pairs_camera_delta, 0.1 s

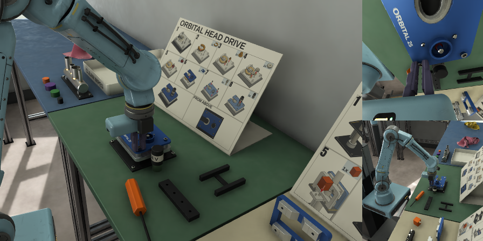R -101 60 806, -4 86 52, 86 -23 45, 8. Base. Camera 542, 5 -85 -52

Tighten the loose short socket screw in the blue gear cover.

position x=-5 y=+0 z=-1 rotation rx=-1.0 ry=+23.2 rz=+14.3 grip=-8 | base forward=+0 left=+0 turn_left=+0.0
